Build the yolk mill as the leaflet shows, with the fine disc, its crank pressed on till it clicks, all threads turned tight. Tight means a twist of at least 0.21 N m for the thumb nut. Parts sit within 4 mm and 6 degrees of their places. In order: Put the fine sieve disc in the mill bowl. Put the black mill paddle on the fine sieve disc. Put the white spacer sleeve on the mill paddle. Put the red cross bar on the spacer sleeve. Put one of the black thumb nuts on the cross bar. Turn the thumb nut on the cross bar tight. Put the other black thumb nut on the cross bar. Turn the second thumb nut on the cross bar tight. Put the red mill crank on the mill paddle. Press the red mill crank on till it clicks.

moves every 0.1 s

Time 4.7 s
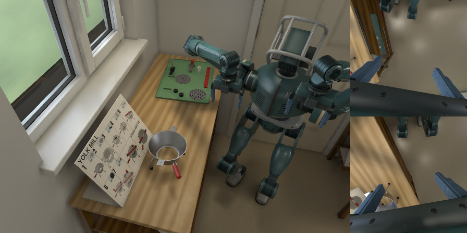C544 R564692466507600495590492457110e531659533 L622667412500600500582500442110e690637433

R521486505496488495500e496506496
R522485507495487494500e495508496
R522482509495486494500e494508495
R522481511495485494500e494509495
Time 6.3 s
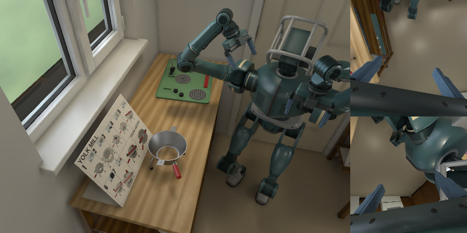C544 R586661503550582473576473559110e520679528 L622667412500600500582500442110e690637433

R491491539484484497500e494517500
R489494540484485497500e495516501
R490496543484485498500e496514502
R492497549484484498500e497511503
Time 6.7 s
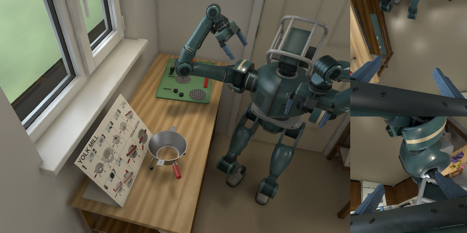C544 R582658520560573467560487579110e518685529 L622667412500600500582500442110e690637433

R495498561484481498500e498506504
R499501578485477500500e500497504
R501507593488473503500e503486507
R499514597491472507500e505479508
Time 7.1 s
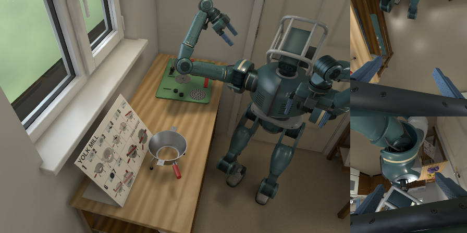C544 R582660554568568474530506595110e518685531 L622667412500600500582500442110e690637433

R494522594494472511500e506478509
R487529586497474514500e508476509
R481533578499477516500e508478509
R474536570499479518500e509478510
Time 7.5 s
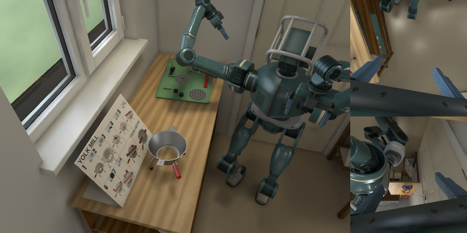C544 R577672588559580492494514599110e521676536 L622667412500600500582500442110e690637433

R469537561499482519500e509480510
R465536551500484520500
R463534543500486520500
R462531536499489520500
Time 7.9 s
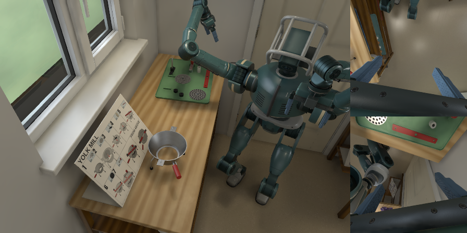C544 R563688608536593501470511595110e524669540 L622667412500600500582500442110e690637433

R462527529499491519500
R464523523499492518500
R466519517499494516500
R470515513499496514500
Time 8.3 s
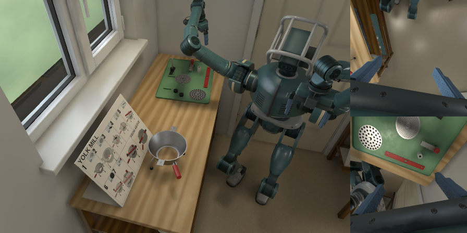C544 R549697617513599501459504591110e527664544 L622667412500600500582500442110e690637433

R475512510499496512500
R480509507499497510500
R485506504499498507500
R491503502499499504500
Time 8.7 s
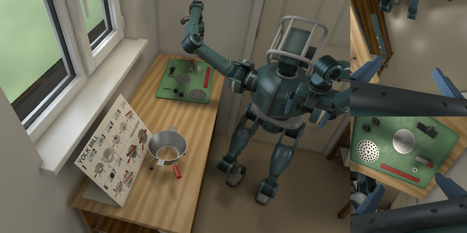C544 R541701619501600500455500589110e529662546 L622667412500600500582500442110e690637433

R496501501
hold
hold
R497507498500500500460
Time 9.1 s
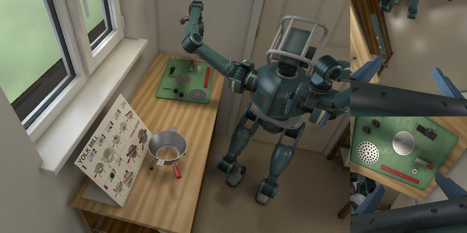C544 R540701620500600500455500589110e529662546 L622667412500600500582500442110e690637433

R493517496500500500460
R486531492500499500460
R481544489500498500460
R477552487500498500460
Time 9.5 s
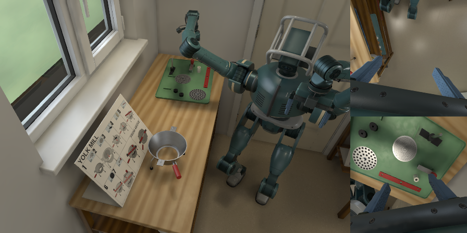C544 R534715616500600500453500588079e526666542 L622667412500600500582500442110e690637433

R476556486500498500460
R476556486500498500462
R477554487
R483548490
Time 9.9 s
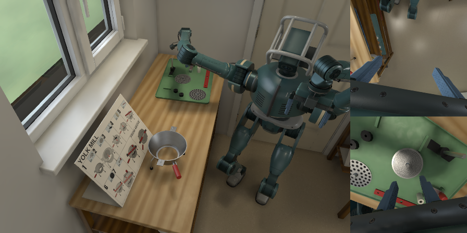C544 R524738611500600500451500587043e523672536 L622667412500600500582500442110e690637433

R490540494500499501500
R496528497
R498517499
R499507500
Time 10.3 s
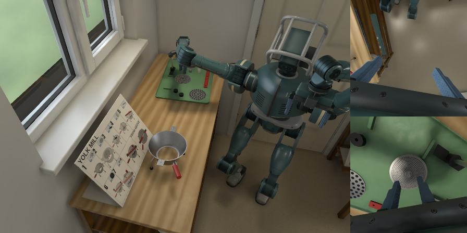C544 R522749609500600500451500587036e521675536 L622667412500600500582500442110e690637433

hold
hold
R501508501500503500500
R502517501500506500500
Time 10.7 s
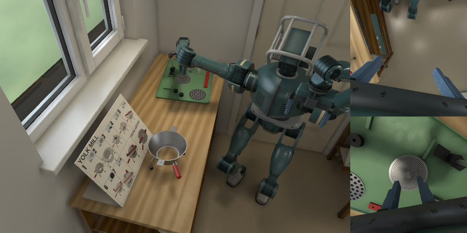C544 R522751610500600500453500588036e521675536 L623667412500600500582500442110e690637433

R502524501500507500500
R502526501500507500464
R501523501
R500516500
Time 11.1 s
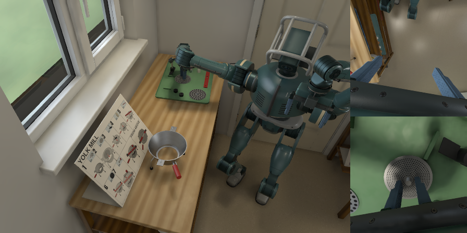C544 R523760610500600500460500592027e520678539 L622667412500600500582500442110e690637433

R500508500
hold
hold
R500501500
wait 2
R500492500
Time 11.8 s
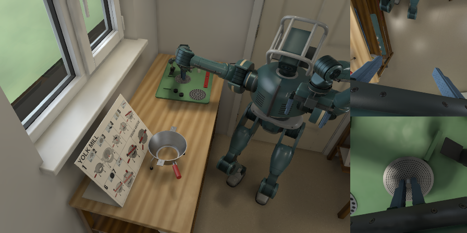C544 R523762610500600500460500592013e520679540 L623667412500600500582500442110e690637433

R500481499e500499491
R499464492500497500500e503492482
R498452482500494500500
R496455465500488500500
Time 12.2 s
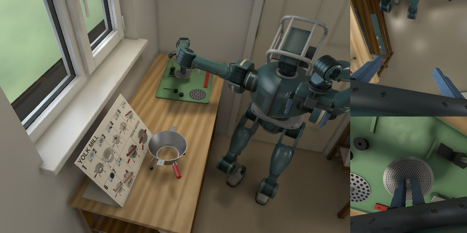C544 R522746605499600500455499589013e521675533 L622667412500600500582500442110e690637433

R494466450500483499500
R493479440500479499500
R493487435500477499500
R492491434500476499500
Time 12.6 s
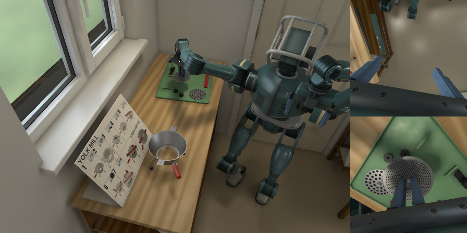C544 R519738580500600501430499571013e530669509 L622667412500600500582500442110e690637433

R492492434499476499500
R492492434499477499500e539502449
R492491433499477500500e542504452
R492491433500477500500
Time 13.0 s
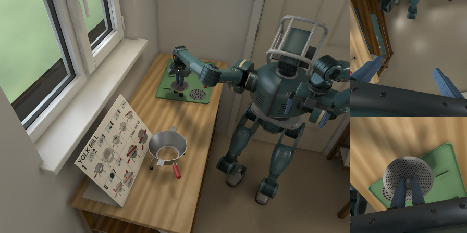C544 R515734553499600501410499544013e546670487 L622667412500600500582500442110e690637433

R492491434500476500500
R492492434499476499500
R492491434499477499500
R492491434499477499500
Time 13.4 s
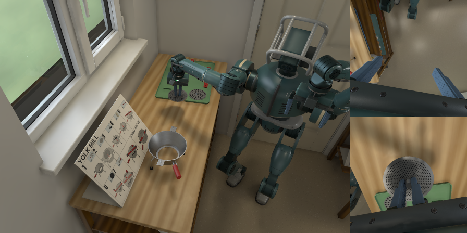C544 R511730525500600501401500511013e564672473 L622667412500600500582500442110e690637433

R492491436499478500500
R494493451499483500500
R496496466500488500500
R496497475500491500500e508507495
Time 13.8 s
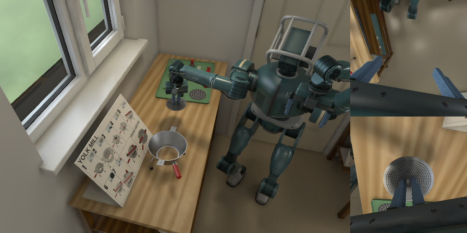C544 R509727507500600501401500488013e574674469 L622667412500600500582500442110e690637433

R496497477499492500500e499533488
R496496477499492500500e492551485
R496496467500488500500e492557487
R494493450500482500500e496546492
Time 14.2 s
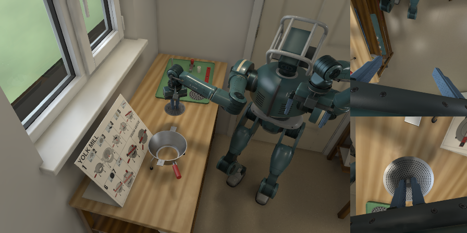C544 R507725494499600501404500473013e573691464 L622667412500600500582500442110e690637433

R493493437500478499500e498533496
R493492434499477499500e498515499
R492491434499477500500e500498500
R492490434499477500500e497487502
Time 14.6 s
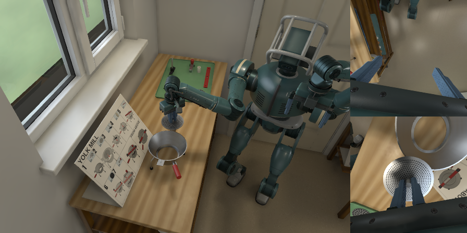C544 R503722467500600502418501443013e572699463 L622667412500600500582500442110e690637433

R492491434499477500500
R492493435498477500500
R492500445498481500500
R494515462498487501500
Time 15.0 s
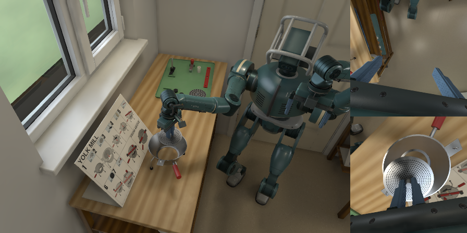C544 R500720445501600502437502423013e567694465 L622667412500600500582500442110e690637433

R496524479498493501500
R498521491
R499512498499499500500
hold
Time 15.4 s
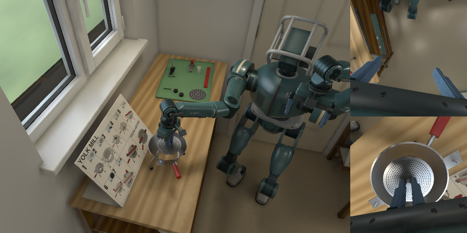C544 R499729439500600500442500418013e567697465 L622667412500600500582500442110e690637433

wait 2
R500499500
R500501500
R499508500
R498517502
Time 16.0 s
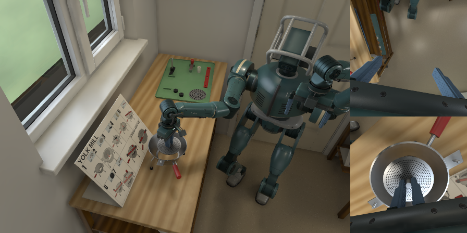C544 R499730439500600500442500418013e567698465 L623667412500600500582500442110e690637433

R496526503
R496532503
R497529503
R498522502
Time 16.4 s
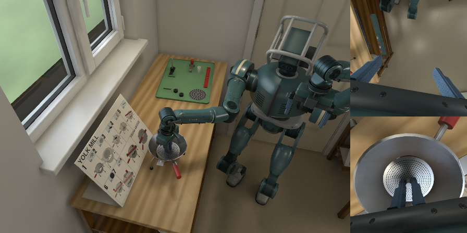C544 R498742441500600500442500418013e568704464 L622667412500600500582500442110e690637433

R498515501
R499511501
R500509501
R500507500
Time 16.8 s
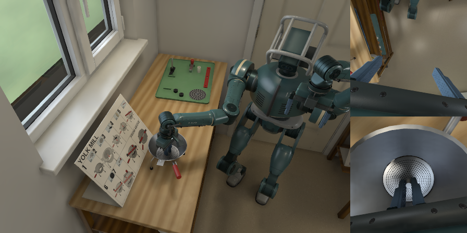C544 R497747441500600500442500418013e568707464 L622667412500600500582500442110e690637433

R500504500
hold
R500500500
hold
R500500500500500500523
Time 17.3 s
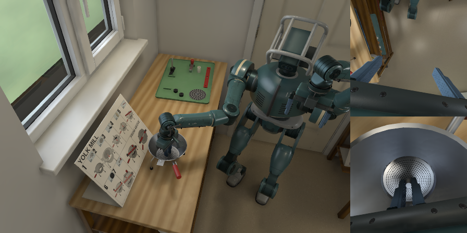C544 R497748441500600500442500418013e568708464 L622667412500600500582500442110e690637433

hold
hold
hold
hold
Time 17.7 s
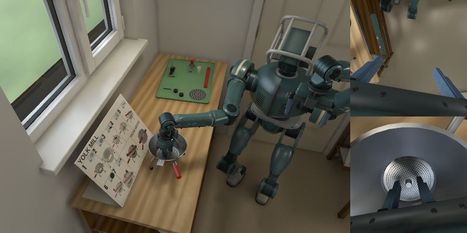C544 R497748441500600500442500418036e568708464 L622667412500600500582500442110e690637433

hold
R500499500
R500492500
R500481500
R500464503500501500500
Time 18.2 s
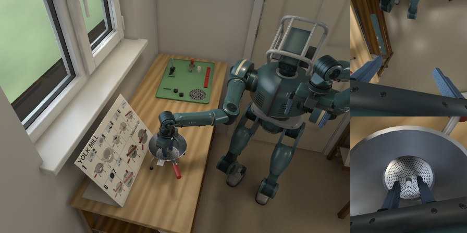C544 R497746441500600500442500418036e568706464 L622667412500600500582500442110e690637433

R500451508500503500500
R500446520500508500500
R500451534500513500496
R500465549500518500500
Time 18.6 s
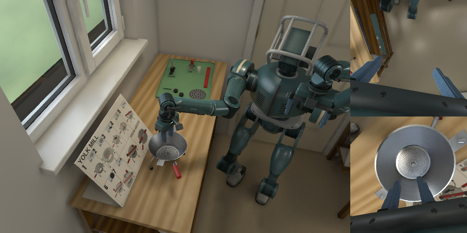C544 R498725449500600500434500425032e567696465 L623667412500600500582500442110e690637433

R500480559501521500500e507487500
R501492564501523500500e508484500
R501498565501524500500e504487501
R501502566501524500500
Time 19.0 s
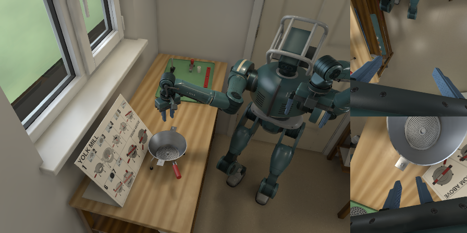C544 R499719474500600500413499450032e569691465 L623667412500600500582500442110e690637433

R500503567501524500500
R500503567501524500500e486491507
R501503567501524500500e483486510
R501502566501524500500
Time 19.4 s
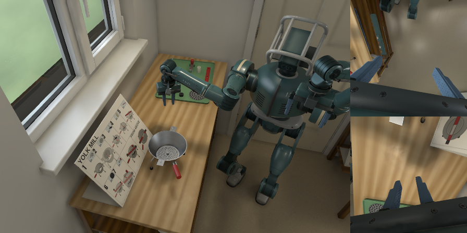C544 R500720502500600500402500482032e564687468 L623667412500600500582500442110e690637433

R500502566501525500500
R500502566501525500500e472484519
R501502566501524501500e471481523
R501501566501523501500
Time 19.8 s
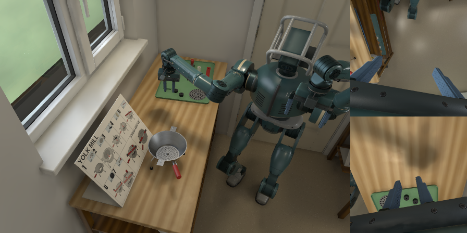C544 R501721529500600500402500518032e552682476 L622667412500600500582500442110e690637433

R501502566501524500500
R500502566500524500500
R500501565500524501500
R501501566501524501500
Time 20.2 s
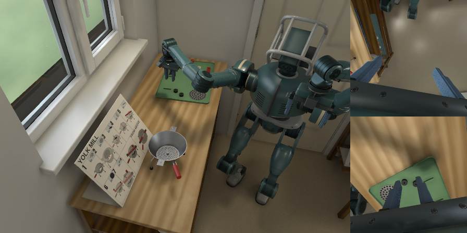C544 R501722556500600499414500550032e537679490 L622667412500600500582500442110e690637433

R501501565501524500500
R501502565501524500500
R501502565501524501500
R501501565500523501500
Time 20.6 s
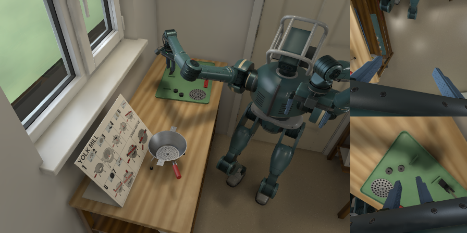C544 R503723584500600500436500577032e525678511 L622667412500600500582500442110e690637433

R500501565500523501500
R500502565501524501500e486507561
R501502565501524501500
R501501564500523501500
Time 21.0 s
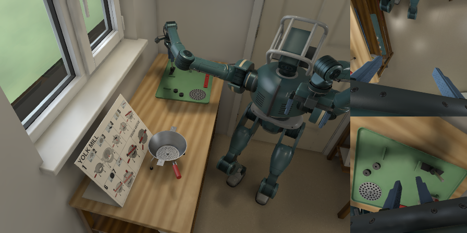C544 R503724611500600500466500594032e520679537 L622667412500600500582500442110e690637433

R501502560500522501500
R500510547501517501500
R499517533501512500500
R498517517501506500500
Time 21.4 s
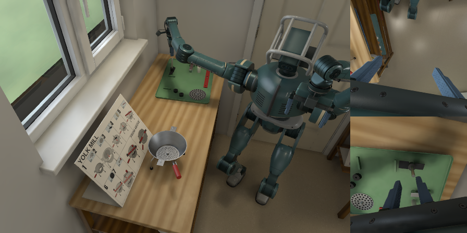C544 R504729631500600500491500600032e521683558 L622667412500600500582500442110e690637433

R499514506
R500508500501500501500
hold
hold
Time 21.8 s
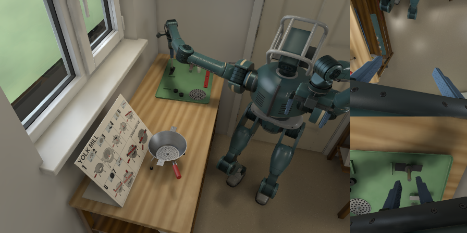C544 R504733632500600501493499600032e521685559 L622667412500600500582500442110e690637433

hold
R500505501
R502512502
R502518502
